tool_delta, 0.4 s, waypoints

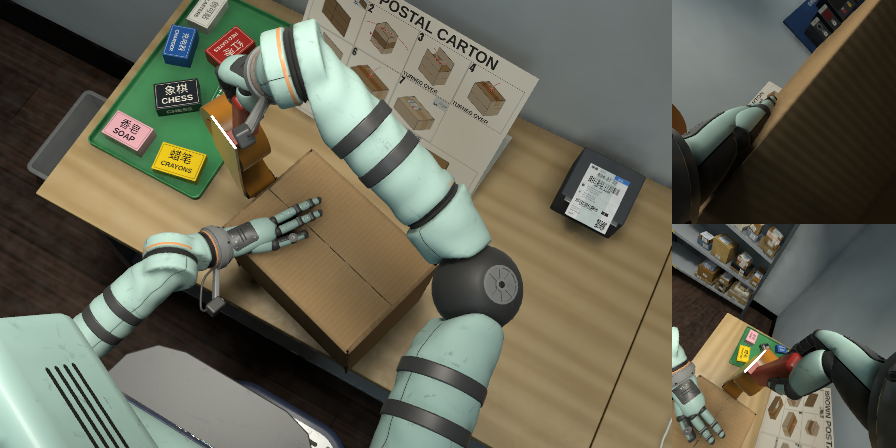R -102 787 445, 1 100 -8, -67 6 74, 18, tips 13 25 104, 14 55 106, 4 55 105. L -74 1086 381, 38 90 23, -77 44 -47, 23, tips 41 -89 62, 22 -121 81, 4 -129 85. Base. Camera 1245, 1 94 35, 100 -1 0

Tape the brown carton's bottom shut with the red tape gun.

R498460495482501499484t502523492i503477491m500486494 L498505508495500500485t499500501i499507507m500513512 B500500500
